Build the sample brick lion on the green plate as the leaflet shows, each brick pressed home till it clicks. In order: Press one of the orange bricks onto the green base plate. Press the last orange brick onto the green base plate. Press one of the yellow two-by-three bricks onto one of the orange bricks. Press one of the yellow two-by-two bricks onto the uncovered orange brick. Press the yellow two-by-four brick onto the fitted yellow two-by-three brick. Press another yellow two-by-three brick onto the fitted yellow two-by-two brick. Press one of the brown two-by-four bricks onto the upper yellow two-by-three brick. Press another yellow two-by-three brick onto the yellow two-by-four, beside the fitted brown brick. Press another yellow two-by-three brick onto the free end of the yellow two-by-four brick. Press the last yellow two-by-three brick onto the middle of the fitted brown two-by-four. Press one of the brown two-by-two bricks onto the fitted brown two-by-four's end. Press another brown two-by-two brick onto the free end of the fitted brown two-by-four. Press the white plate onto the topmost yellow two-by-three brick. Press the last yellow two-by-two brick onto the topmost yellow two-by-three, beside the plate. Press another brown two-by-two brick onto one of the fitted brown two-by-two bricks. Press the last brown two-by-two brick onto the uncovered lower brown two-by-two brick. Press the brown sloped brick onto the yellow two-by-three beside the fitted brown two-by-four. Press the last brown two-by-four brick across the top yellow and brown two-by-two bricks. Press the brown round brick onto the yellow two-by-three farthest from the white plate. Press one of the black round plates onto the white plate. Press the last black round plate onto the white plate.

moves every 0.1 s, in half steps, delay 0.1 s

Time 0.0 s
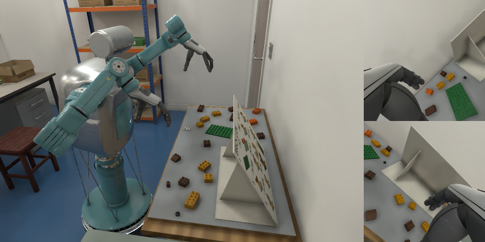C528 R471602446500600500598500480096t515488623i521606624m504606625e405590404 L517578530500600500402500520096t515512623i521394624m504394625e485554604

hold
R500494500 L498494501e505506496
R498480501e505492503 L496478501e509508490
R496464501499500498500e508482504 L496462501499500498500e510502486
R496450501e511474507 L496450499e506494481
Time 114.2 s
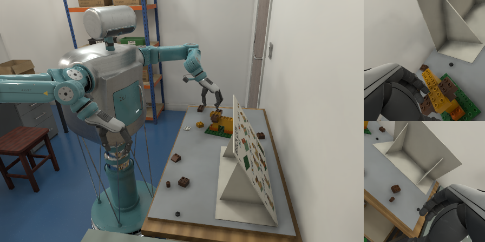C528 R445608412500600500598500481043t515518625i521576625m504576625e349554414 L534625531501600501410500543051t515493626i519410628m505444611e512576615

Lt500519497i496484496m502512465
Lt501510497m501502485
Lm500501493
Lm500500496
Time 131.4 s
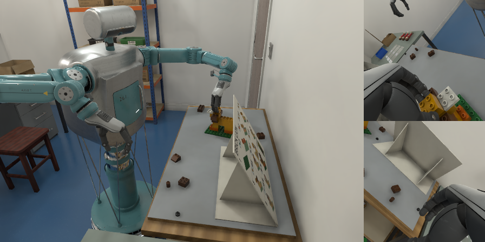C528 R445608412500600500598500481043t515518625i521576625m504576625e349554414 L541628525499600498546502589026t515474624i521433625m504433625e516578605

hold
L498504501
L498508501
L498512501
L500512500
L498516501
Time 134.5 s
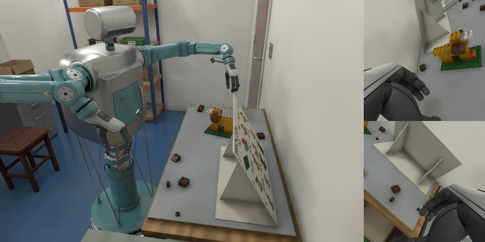C528 R445608412500600500598500481043t515518625i521576625m504576625e349554414 L567620574500600500468500595043t515482624i521425625m504424625e500574633

L500500500
B501499499
B505497490
B514494473
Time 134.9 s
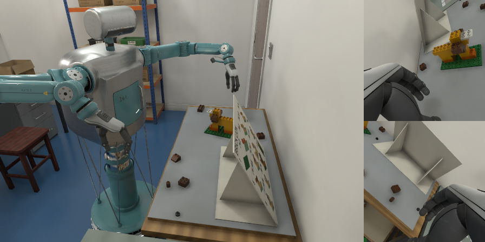C528 R444607411500600500598500480043t515518625i521576625m504576625e348554414 L568620572500600500469500595043t515482624i521425625m504424625e502574631

L501500497500500500500 B523490456
B529487445
B530486441
L499500498 B528487444
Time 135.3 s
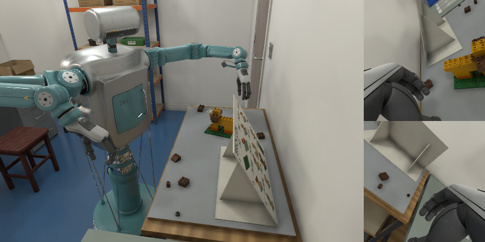C528 R430608394500600500593500463043t515518625i521576625m504576625e337554414 L580620530500600500487500599043t515482624i521425625m504424625e523574604

B523490455
B515494471
B506498488
hold
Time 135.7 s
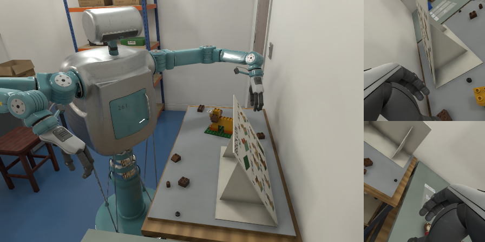C528 R423608387500600500590500456043t515518625i521576625m504576625e331554414 L584620511500600501494499600043t515482624i521425625m504424625e535574585

L499498504
hold
hold
hold
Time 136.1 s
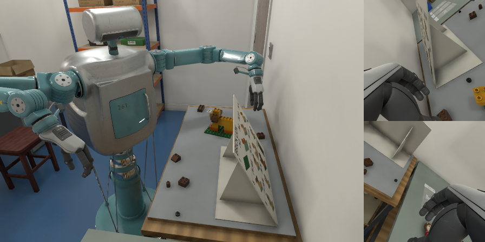C528 R423608388500600500590500456043t515518625i521576625m504576625e331554415 L583620513500600500494500600043t515482624i521425625m504424625e534574586

hold
L507492495
L514488488
L522516482
L529550477
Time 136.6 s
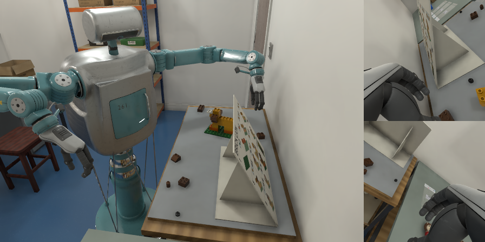C528 R423608388500600500590500456043t515518625i521576625m504576625e331554414 L585619511500600500494500600043t515482624i521425625m504424625e536574583

L531572477
L529574477
L522568482
L516558488
